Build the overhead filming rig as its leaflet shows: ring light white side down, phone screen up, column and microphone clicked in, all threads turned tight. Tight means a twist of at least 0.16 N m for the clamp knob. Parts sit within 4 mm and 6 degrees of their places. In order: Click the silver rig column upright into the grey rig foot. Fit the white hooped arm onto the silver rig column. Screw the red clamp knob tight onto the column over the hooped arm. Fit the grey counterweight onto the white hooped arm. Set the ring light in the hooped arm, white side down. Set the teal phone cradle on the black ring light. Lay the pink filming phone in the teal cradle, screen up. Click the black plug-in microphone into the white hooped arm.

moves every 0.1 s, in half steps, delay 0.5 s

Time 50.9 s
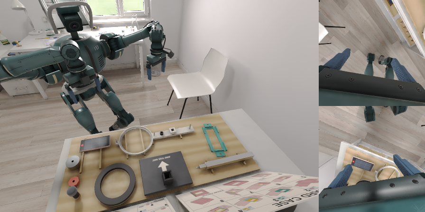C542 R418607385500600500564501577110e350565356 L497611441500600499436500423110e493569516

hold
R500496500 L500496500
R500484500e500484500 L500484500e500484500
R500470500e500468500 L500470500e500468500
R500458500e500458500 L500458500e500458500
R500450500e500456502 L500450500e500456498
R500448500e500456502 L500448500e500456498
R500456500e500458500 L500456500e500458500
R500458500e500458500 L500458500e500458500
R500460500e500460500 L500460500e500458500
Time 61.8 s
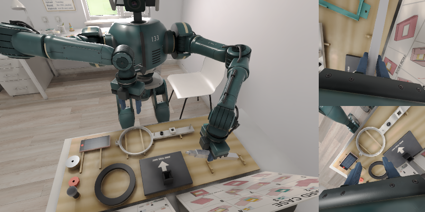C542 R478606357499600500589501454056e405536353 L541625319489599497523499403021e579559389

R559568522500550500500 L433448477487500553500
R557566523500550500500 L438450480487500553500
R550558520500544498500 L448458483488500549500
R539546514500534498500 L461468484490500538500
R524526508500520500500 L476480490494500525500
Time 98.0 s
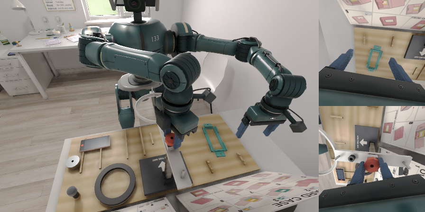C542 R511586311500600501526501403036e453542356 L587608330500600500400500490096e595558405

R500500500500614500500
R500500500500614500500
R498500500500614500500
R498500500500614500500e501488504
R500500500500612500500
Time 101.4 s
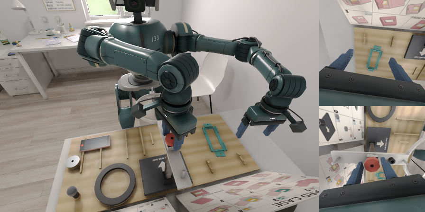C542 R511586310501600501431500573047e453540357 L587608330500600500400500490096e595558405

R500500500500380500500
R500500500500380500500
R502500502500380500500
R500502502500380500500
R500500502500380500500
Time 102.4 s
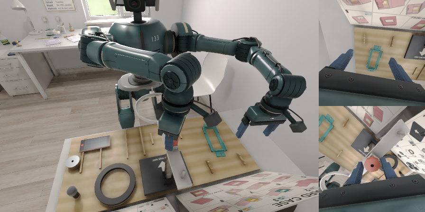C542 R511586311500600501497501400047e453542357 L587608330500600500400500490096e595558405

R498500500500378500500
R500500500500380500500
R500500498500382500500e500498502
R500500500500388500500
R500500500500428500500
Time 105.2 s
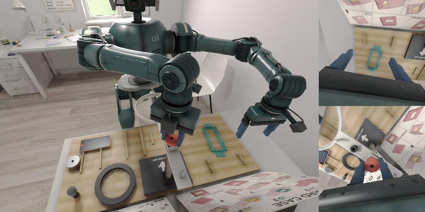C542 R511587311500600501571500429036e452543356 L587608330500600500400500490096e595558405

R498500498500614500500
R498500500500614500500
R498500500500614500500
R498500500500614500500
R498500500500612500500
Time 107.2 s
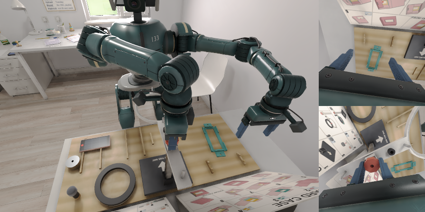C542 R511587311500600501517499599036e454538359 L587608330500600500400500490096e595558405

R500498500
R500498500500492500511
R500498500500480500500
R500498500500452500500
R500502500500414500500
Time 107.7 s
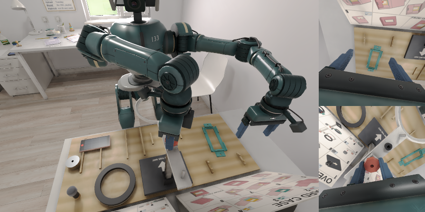C542 R511587311500600501528499596036e454538359 L587608330500600500400500490096e595558405

R500502498500390500500
R500502500500380500500
R500500500500378500500
R500500500500380500500
R500500500500380500500
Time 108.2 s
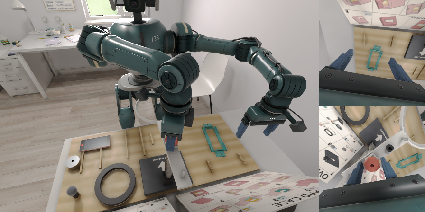C542 R511587311500600501502499600047e453538358 L587608330500600500400500490096e595558405

R502500500500380500500
R502500500500380500500
R502502500500380500500
R500500500500380500500
R500500500500380500500
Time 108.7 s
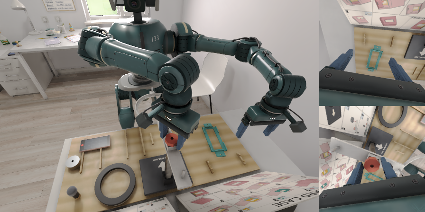C542 R511587310500600501411500546047e453540357 L587608330500600500400500490096e595558405

R500500500500380500500
R500500502500380498500e495494497
R500500502500380500500
R500500500500380500500
R502500502502380500500
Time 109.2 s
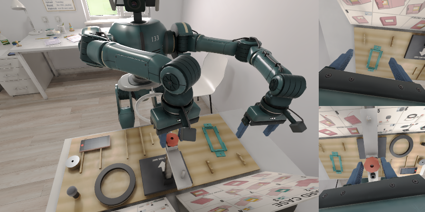C542 R511587310500600501420500440047e453542357 L587608330500600500400500490096e595558405

R498500500500380500500
R500500502500380500500
R498500500500378500500
R500500500500378500500
R498502500500380500500
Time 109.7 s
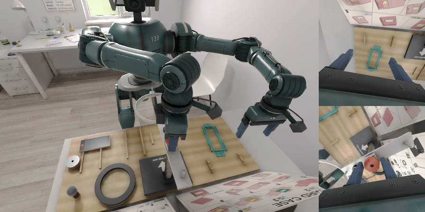C542 R511587311500600501519501402047e453543356 L587608330500600500400500490096e595558405

R498500500500382500500
R500500500500380500500
R500500500500406500500
R500500500500454500500
hold
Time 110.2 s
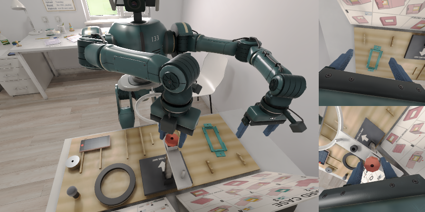C542 R511587311500600500597500475047e452544355 L587608330500600500400500490096e595558405

hold
R500500500500500500460
R500500500500500500460
R500500500500500500460
R500500500500500500490
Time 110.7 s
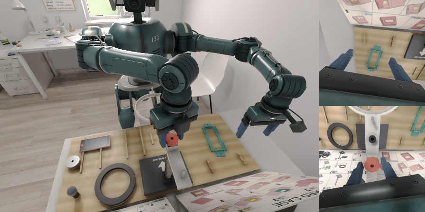C542 R511587311500600500587499549047e451544355 L587608330500600500400500490096e595558405

R500500500500508500490
R500500500500548500490
R500500500500590500500
R500500500500608500500
R500500500500612500500
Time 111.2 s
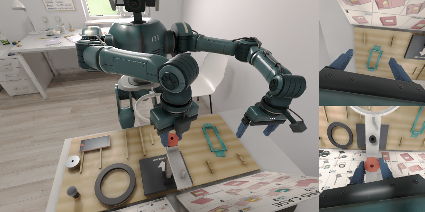C542 R511587311500600500587499549036e451544355 L587608330500600500400500490096e595558405

R500500500500614500500e507490503
R500500500500614500500
R500500500500612500500
R500500498500612500500
R500500498500614500500
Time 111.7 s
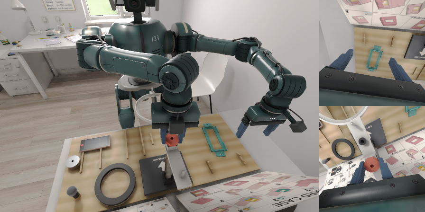C542 R511587311500600500597500475036e451544355 L587608330500600500400500490096e595558405

R500500500500614500500
R500500500500614500500
R500500500500614500500
R500500498500612500500
R498500498500612500500
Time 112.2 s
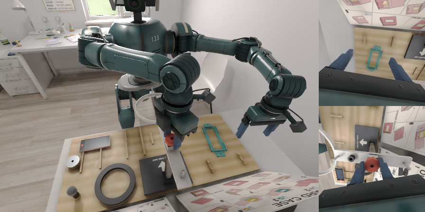C542 R511587311500600500536500407036e453543356 L587608330500600500400500490096e595558405

R498500500500614500500
R498500500500614500500e499490504
R498500500500612500500
R498500500500612500500
R498500500500614500500
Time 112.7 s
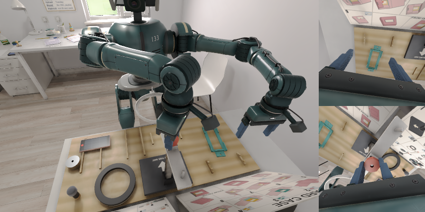C542 R511587310500600501429500430036e453542357 L587608330500600500400500490096e595558405

R498500500500614500500
R498500500500614500500
R498500500500606500500
R500500500500566500500
R500500500500526500500
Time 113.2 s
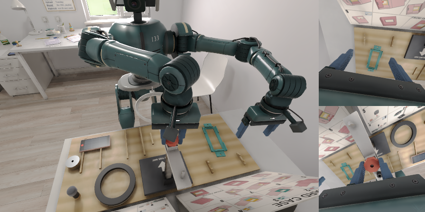C542 R511587310500600501401500517036e453540357 L587608330500600500400500490096e595558405

hold
hold
R500500500500520500500
R500500500500534500500
R500500500500528500500
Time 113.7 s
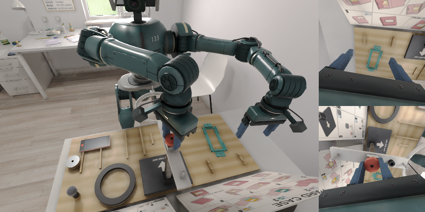C542 R511587310500600501444499583036e453539358 L587608330500600500400500490096e595558405

hold
hold
R500500500500504500538
hold
hold
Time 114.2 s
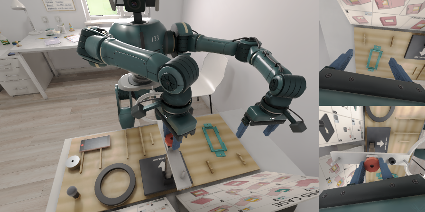C542 R511587311500600501456499590036e453539358 L587608330500600500400500490096e595558405

hold
hold
hold
R498496500
R492474499
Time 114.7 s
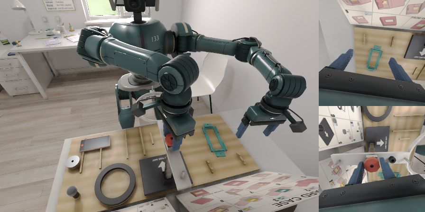C542 R511587311500600501458499591051e453539358 L587608330500600500400500490096e595558405

R479456498498500502500
R449480499497500507500e455462498
R419520500496498511500
R402542499496498511500
R402546499496498511500
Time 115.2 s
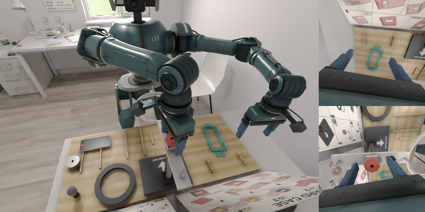C542 R510585310500600501459499591074e453538358 L587608330500600500400500490096e595558405

R405546502494496513500
R408546506494496513500
R408548508496498513500
R409550512496498513500e426510497
R411552515496498511500e424516497
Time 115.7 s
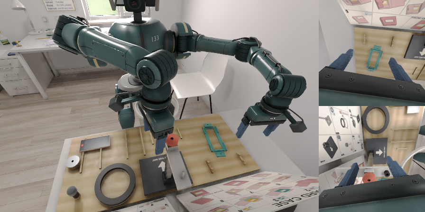C542 R490589310492600496458500591074e433530356 L587608330500600500400500490096e595558405

R412554517496498511500e424524497
R412554521494498513500e429526500
R415554523494498513500e429534502
R417556523494498511500e428542504
R417556523496498511500e430544508
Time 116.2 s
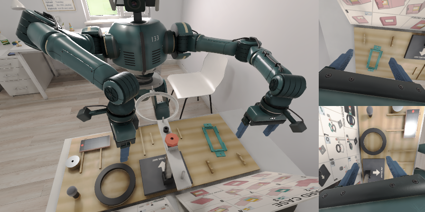C542 R467601311482598491456500590074e413530355 L587608330500600500400500490096e595558405

R415554525496498511500e433546512
R415554525494498513500e434548516
R415556523494498513500e434554519
R417556523494498511500e435558525
R417554523494498511500e436556531
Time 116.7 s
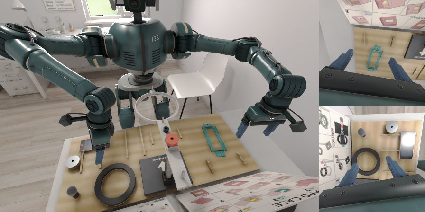C542 R444616316472595485454500589074e393540356 L587608330500600500400500490096e595558405

R421550522496498511500e441554535
R436540519496498511500e460540527
R454530514
R475516506499500504500
hold
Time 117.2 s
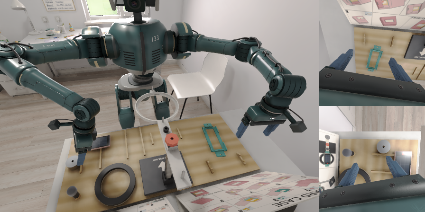C542 R421631322463590479453501588074e375554362 L587608330500600500400500490096e595558405

hold
R500500500
R500504500
R498528500
R498552500e508532490
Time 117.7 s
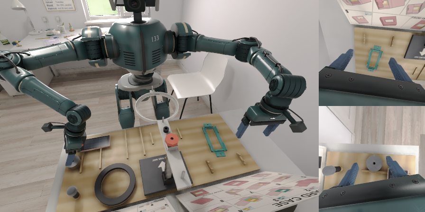C542 R407639326457587476452500588074e369560367 L587608330500600500400500490096e595558405

R498562500498500502500e510538488
R498560500
R500548500
R502532500
R500518500
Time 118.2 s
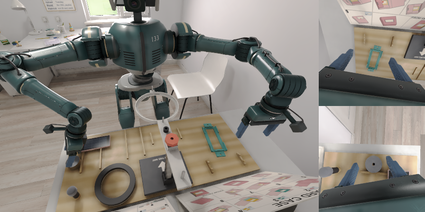C542 R407645326457587476452500588074e369563366 L587608330500600500400500490096e595558405

hold
R500500500
hold
R500500500500500500460
R500500500500500500460
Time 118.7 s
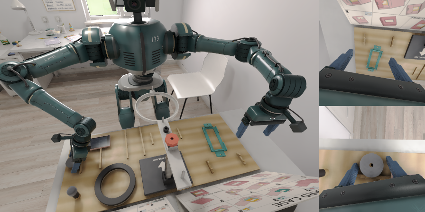C542 R407656325456586476452500588074e372569363 L587608330500600500400500490096e595559405

R500500500500500500460
R500500500500500500460
R500500500500500500490
R500500500500500500490
R500494500502500500490
R502468500
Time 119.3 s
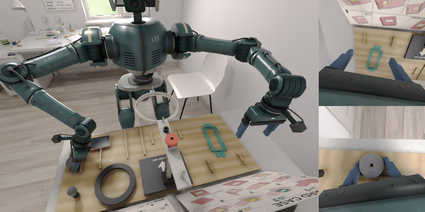C542 R407656325456586476452500588056e372569363 L587608330500600500400500490096e595559405

R509436494500496500500
R536422484498484500500
R562422471498472500500
R581428464500464500500e540464471
R587434461500462500500
R587438461498460500500
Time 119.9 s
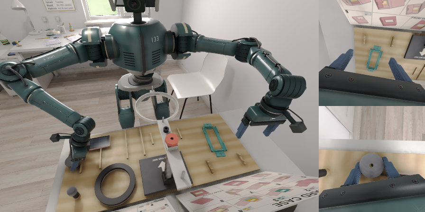C542 R408650325456587476451499587056e371567364 L587608330500600500400500490096e595559405

R587440463500460500500
R589438460500460500500
R589438460498460500500
R587436463498460500500e544466484
R587436465500460500500e546466486
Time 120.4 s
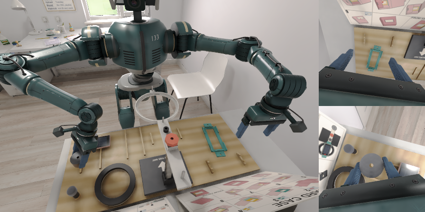C542 R428632316466587463426500567056e379559358 L587608330500600500400500490096e595558405

R587436465500460500500e546474486
R589436464500460498500e547476488
R587436465498460498500e547478490
R588438467498460498500e549482489
R588436467500460500500e551482491
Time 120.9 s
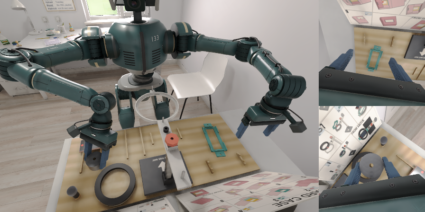C542 R454614306483587453405499531056e392551353 L587608330500600500400500490096e595558405

R588436467500460500500e556484492
R588436469498460498500e556484494
R586436469498460498500
R586436469500460500500
R582440472500462500500
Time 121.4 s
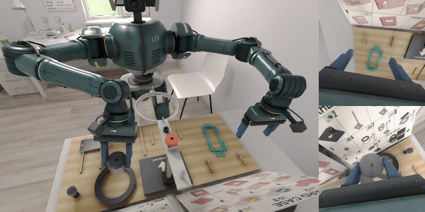C542 R476599297500587451400499498056e405545350 L587608330500600500400500490096e595558405

R569452478498468500500
R550464483498476500500
R525478492
R506490497498496498500
hold
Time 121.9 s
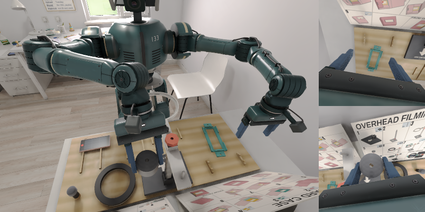C542 R502581289520587456409500459056e423543349 L587608330500600500400500490096e595558405

hold
R520498499
R540500495
R550502495500500500500
R546504496
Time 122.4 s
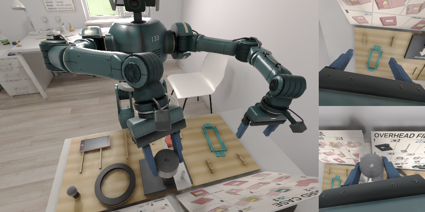C542 R507578287524587457413500451056e430543350 L587608330500600500400500490096e595558405

R528510499
R510516500
R500516500
R498512500
R498506502
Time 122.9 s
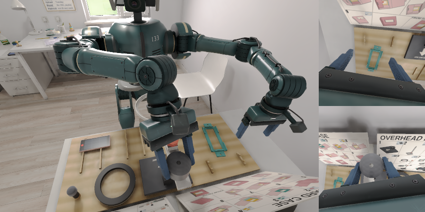C542 R517580286525587457413500451056e441544351 L587608330500600500400500490096e595558405

hold
hold
hold
hold
hold
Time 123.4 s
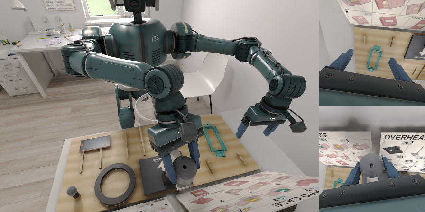C542 R517584286525587457413500451056e442546351 L587608330500600500400500490096e595558405

R498496502
hold
hold
R498510502
R498526502
R498534502
R498530502
R498516502
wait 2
R498502502502500500518
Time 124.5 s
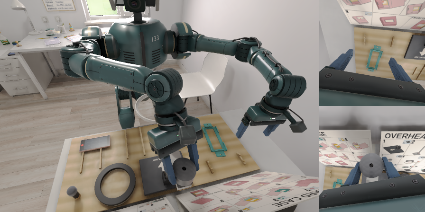C542 R517589286525587457413500451056e441549350 L587608330500600500400500490096e595558405

hold
hold
hold
R500496500
R496470501
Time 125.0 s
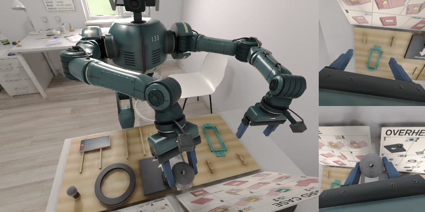C542 R517591286525587457413501451057e440550350 L587608330500600500400500490096e595558405

R484442503
R451440511502502502500
R420462516505502503500
R406500518509504505500
R408534520513506506500
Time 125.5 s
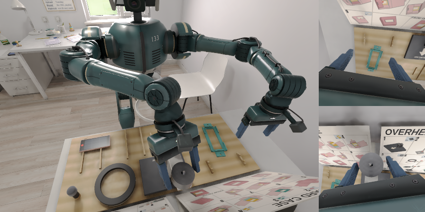C542 R517587286525587457413501451074e440549350 L587608330500600500400500490096e595558405

R416560521517508505500
R420574520517510507500
R422580520517510507500
R426578519517510507500
R426578519517508507500
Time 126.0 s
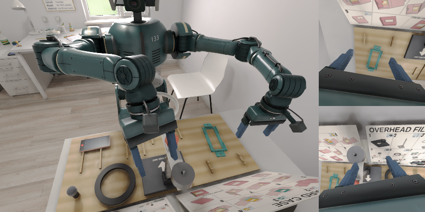C542 R497583290521590461411501454074e421544349 L587608330500600500400500490096e595558405

R424578519517508507500
R424578517517510507500e457524508
R424578519517510507500
R426576519517510507500
R426574519517508507500
